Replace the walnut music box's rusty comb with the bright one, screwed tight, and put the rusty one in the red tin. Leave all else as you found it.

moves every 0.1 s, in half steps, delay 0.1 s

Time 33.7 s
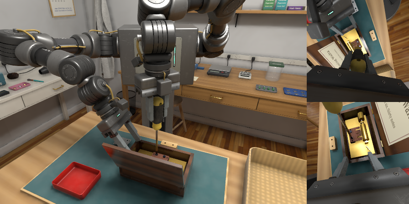C528 R482604372553582479463500407059e388530406 L500572367500600500583500556033e549494407

L500504500500378500500e502502498
L500504502500378498500e500500500
L500504502500378500500e500498500
L500504500500378500500e500500500
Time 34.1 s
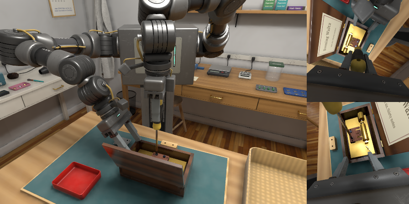C528 R482604372553582479463500407059e388530406 L500572368500600500509500600033e549493407

L498504500500378500500e498500500
L498504500500384500500e498502498
L500504500500426500500
L500504498500470500500
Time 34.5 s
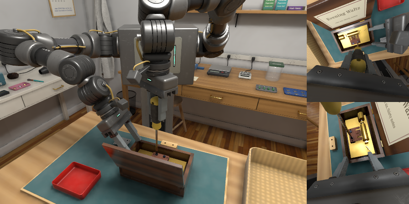C528 R482604372553582479463500407059e388530406 L500572368500600500438500579033e549493408

hold
hold
hold
L502490498500538500500
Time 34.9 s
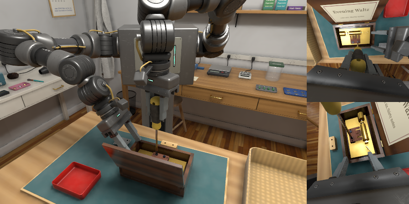C528 R482604372553582479463500407059e388530406 L500572368500600500422500563033e549494407

L502478498500578500500
L500480498500604500500e489466528
L500492496500616500500e487468526
L502500496500622500500
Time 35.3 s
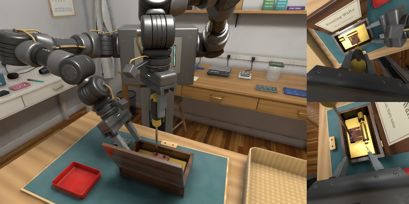C528 R482604372553582479463500407059e388531406 L500569368500600500459500591033e548489411

L502500496500624500500
L502500496500622500500
L500500496500624500500e494496506
L500502496500624500500e498504498
